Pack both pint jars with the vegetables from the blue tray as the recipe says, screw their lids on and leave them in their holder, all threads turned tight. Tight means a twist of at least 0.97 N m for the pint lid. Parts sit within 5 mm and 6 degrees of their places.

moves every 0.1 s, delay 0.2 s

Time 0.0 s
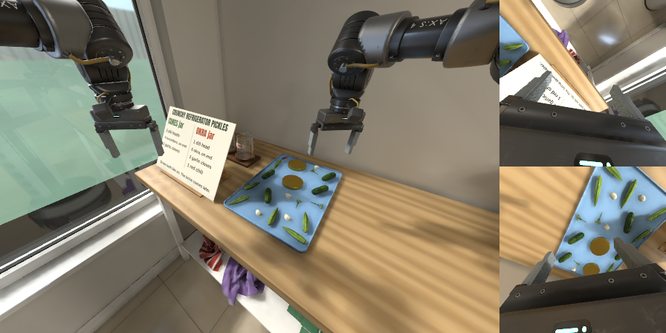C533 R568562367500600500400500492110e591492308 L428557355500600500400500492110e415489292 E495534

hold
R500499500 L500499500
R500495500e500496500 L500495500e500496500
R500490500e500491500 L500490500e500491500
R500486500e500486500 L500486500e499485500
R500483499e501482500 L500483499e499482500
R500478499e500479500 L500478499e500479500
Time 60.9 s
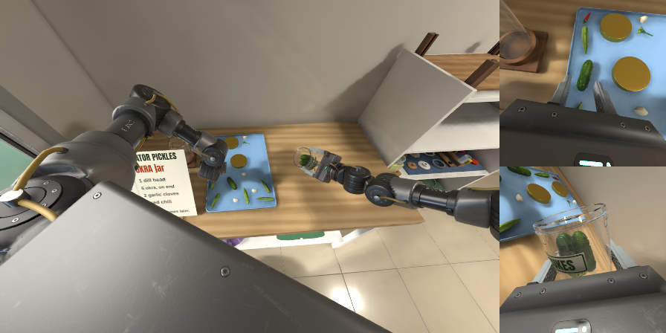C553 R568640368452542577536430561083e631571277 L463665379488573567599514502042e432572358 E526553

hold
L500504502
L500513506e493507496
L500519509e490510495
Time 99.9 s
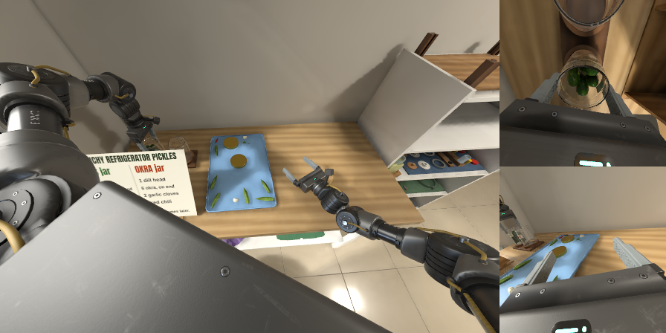C553 R555645365446505584584500554108e622605265 L386648394500600500489499401082e388550339 E526553

hold
L501499499
L500501499
hold
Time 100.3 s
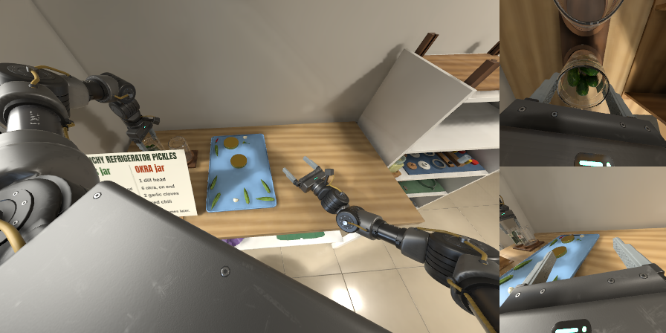C553 R555645365447505584584500554108e621605265 L386648394500600500489500401082e388550340 E526553

hold
hold
hold
hold
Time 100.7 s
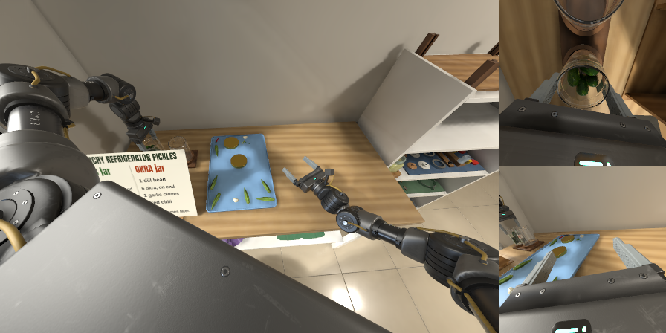C553 R555645365447505584584500554108e622605265 L386649394500600500489500401082e388550339 E526553

L500499499
hold
L501500499
L501502499
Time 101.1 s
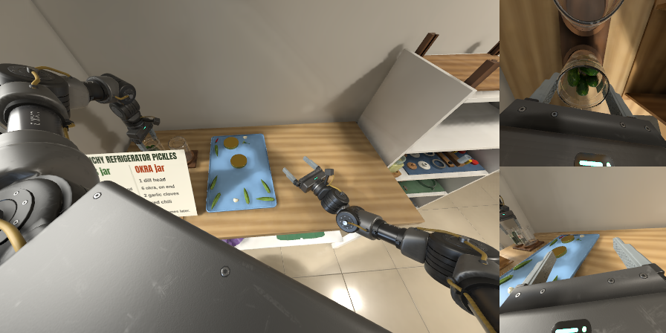C553 R555645365447505584584500554108e622605265 L386649394500600500489500401082e388550339 E526553

L501504499
L500503499
hold
L500501499500500499500
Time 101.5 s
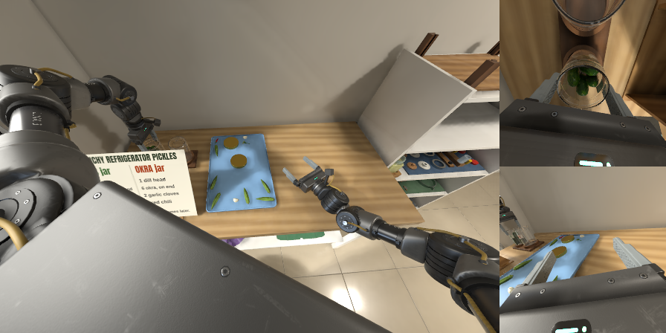C553 R555645365447505584584500554108e622605265 L386650394499600500489500401082e388551340 E526553

hold
hold
L500499500500500500500
hold
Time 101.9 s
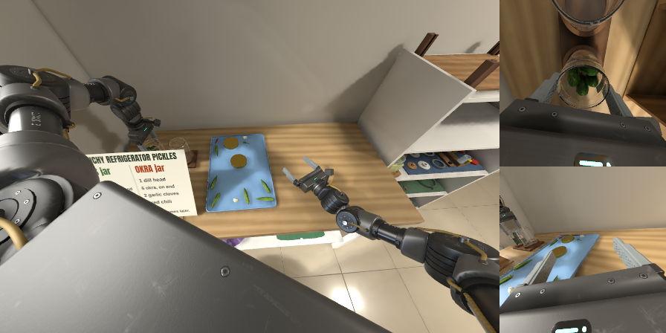C553 R555645365447505584584500554108e622605265 L386650394500600500489500401082e388551340 E526553

hold
hold
L500498499
hold
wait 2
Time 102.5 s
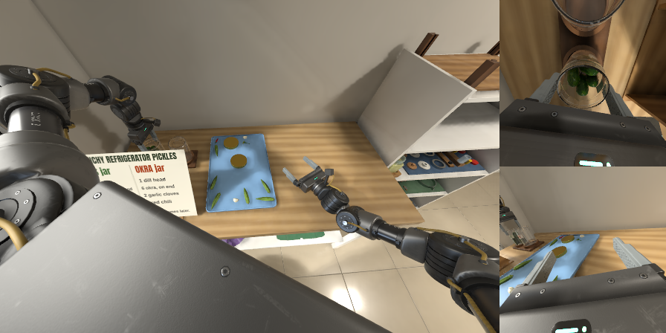C553 R555645365447505584584500554108e622605265 L386650394500600500489500401082e388551339 E526553

hold
L501501500499500500527
L500500500499499500500
L500489499500496499500
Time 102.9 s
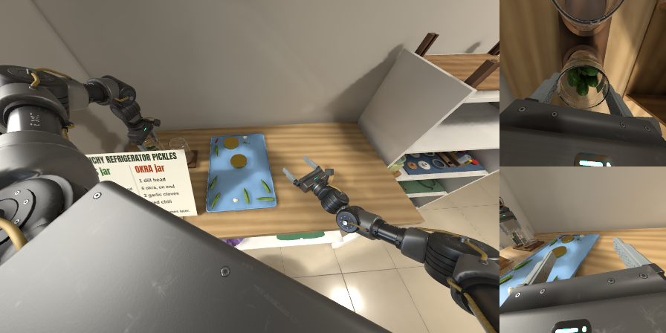C553 R555645365447505584584500554108e622605265 L386650394500600500489500401082e387551339 E526553

L501475499500491499500
L505468500500481500500
L514470501499473500500
L532480503500469500500
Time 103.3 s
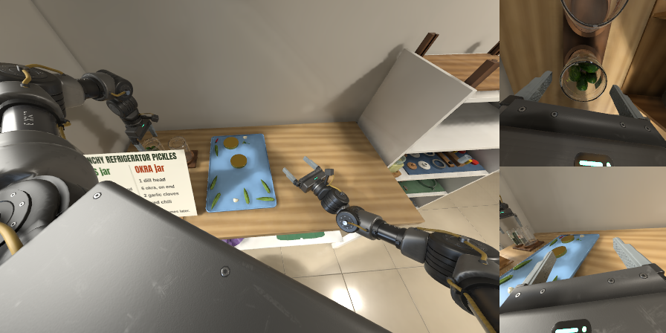C553 R555645365446505584584500554108e622605265 L387642394500600500503500400109e386548338 E526553

L549490506500470500500
L556496507499473500500
L553497506499478500500
L543498504500484500500
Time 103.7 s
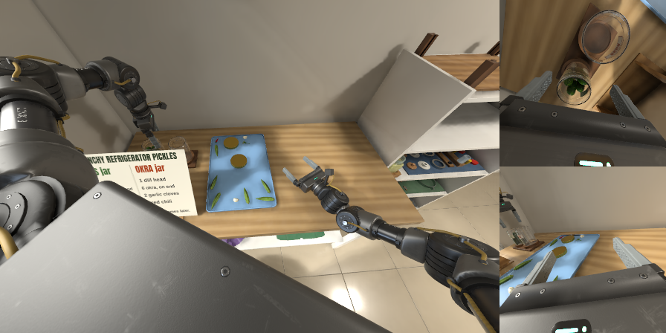C553 R555645365447505584584500554108e622605265 L401637396500600500540500408109e388546339 E526553

L530498503500489500500
L515499501500494500500
hold
hold
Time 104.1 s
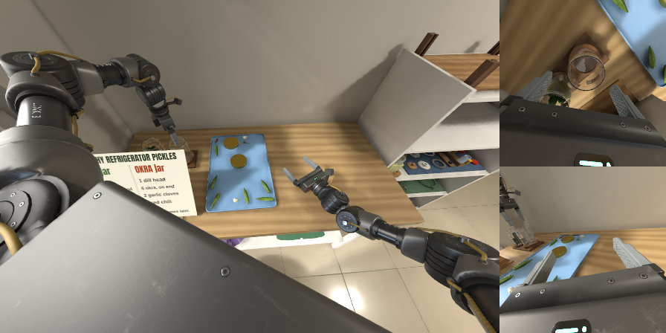C553 R555645365447505584584500554108e621605265 L417636398500600500558500419109e395546345 E526553

L500500500
hold
hold
hold
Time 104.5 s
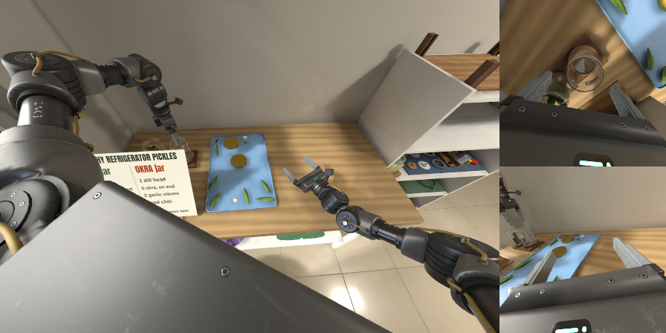C553 R555645365447505584584500554108e622605265 L417636398500600500559500419109e396546345 E526553

L500500501
hold
hold
hold
L501509497
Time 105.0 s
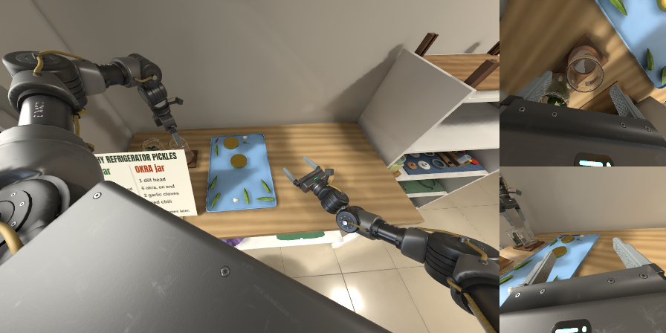C553 R555645365447505584584500554108e622605265 L417636398500600500559500419109e396546346 E526553

R501500500 L501519496
L500525497500500499500
L500525499
L500523499e504506503
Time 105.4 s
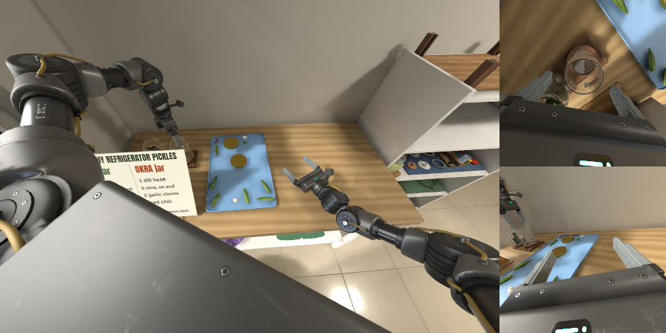C553 R555645365446505584584500554108e621605265 L418640397500600500559500419109e396548346 E526553

L500520500501500500461e504505503
L500511500e501504501
hold
L500500500500500500500
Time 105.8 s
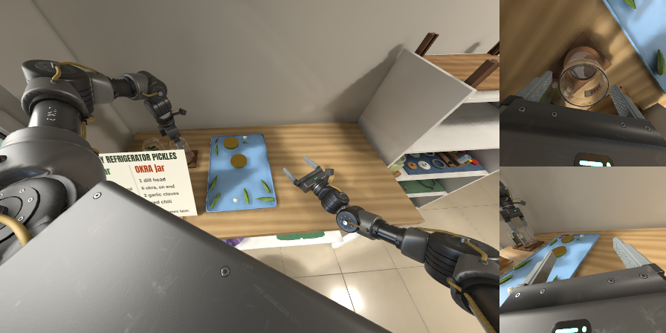C553 R555645365447505584584500554108e622605265 L418650397501600500559500419104e397552347 E526553

hold
hold
R500500500 L500498500
L500488500
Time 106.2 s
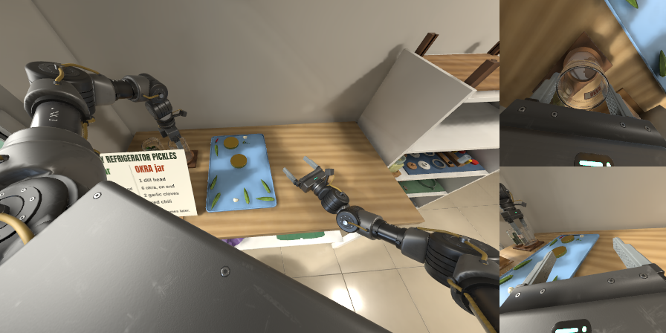C553 R555645365447505584584500554108e622604265 L418650397501600500559500419081e398552347 E526553

L502476499
L508465498500501500500
L517461496500503500500
L535472495500507500500
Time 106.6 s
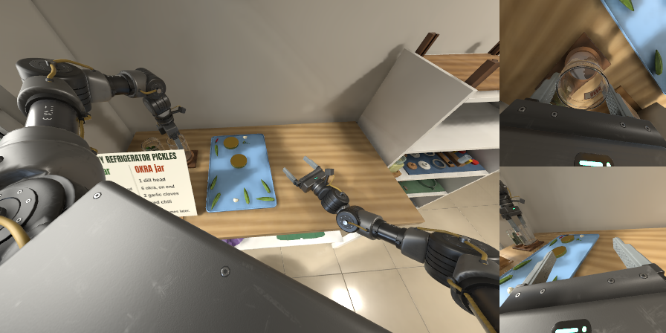C553 R555645365447505584584500554108e622604265 L418645397500600500559500419081e397549346 E526553

L552487493500510500500
L562497492500512500500
L564499491500513500500
L563499491500513500500
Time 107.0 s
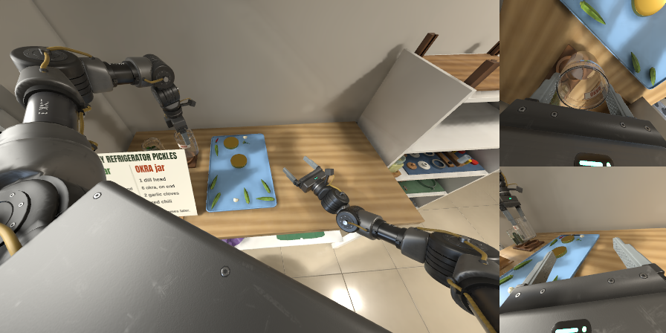C553 R555645365447505584584500554108e622604265 L434635395500600500550500413081e399545348 E526553

L562499490500512500500e538496517
L562498490500512500500e543496517
L563498490500512500500e544496515
L564499491500512499500
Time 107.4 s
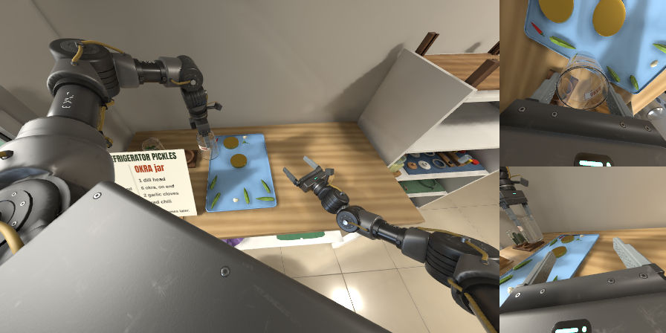C553 R555645365447505584584500554108e622604265 L463635390500600500531500405081e418543357 E526554

L562500490499512500500
L562497491500513500500
L562499491500513500500
L562499490500512499500
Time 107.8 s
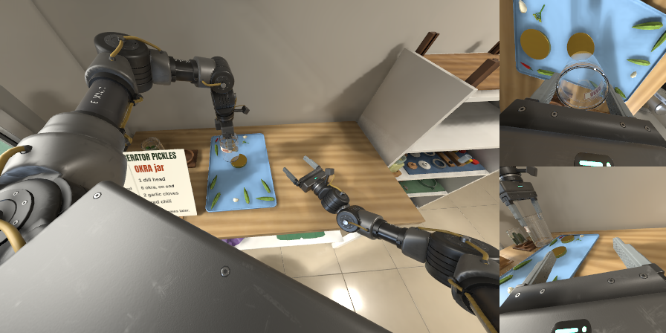C553 R555644365447505584584500554108e622604265 L486635387500600500516500401081e433543360 E526553

L562499490500512499500
L562499491501512500500
L563499491501512500500
L563498491501512500500
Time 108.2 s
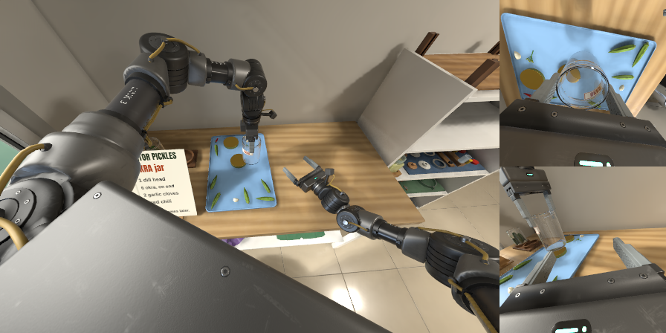C553 R555644365447505584584500554108e622604265 L511635383501600500499500400081e456543362 E526553

L562498490500513500500
L556498488500513500500
L549499484501512499500
L537499480501511499500
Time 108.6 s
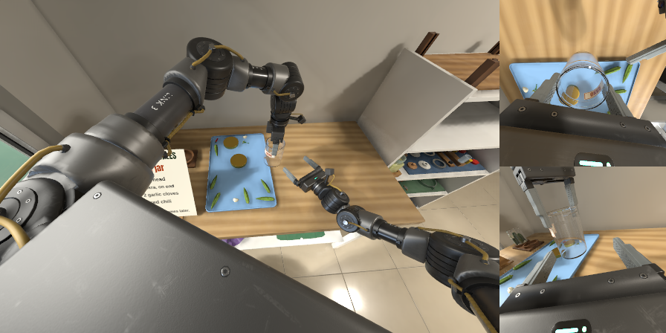C553 R555644365447505584584500554108e622604265 L537635379500600499481499402081e481544356 E526553

L527499476501510500500
L521498473500510500500
L519498471500510500500
L517499473500510500500
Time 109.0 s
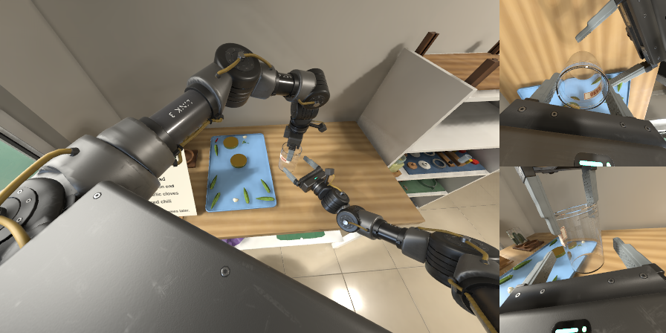C553 R555644365447505584584500554108e622604265 L551635371500600500466500406081e497545349 E526553

R500500500500500500462 L514499477500508500500
L508499487499505500500
hold
hold
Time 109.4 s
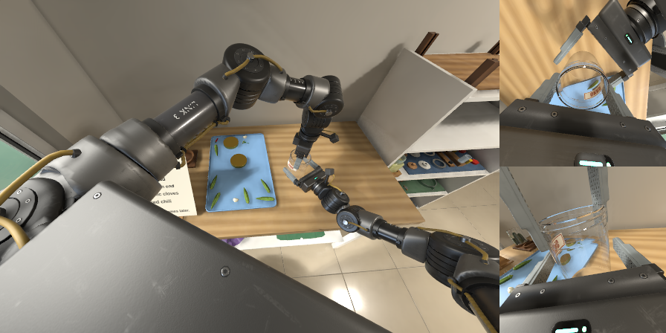C553 R555644365447505584584500554093e621604266 L558635360500600500454500411081e502544346 E526553

L499499500
hold
hold
hold
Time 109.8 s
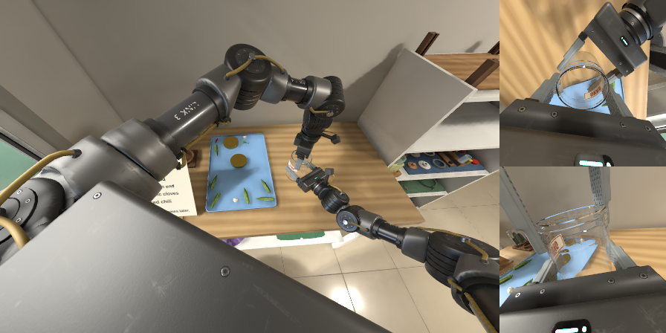C553 R555644365446505584584500554082e622604265 L558635360500600499453500412081e503544346 E526553

L500501499501500500527
L499500498
L499491498
L499480499
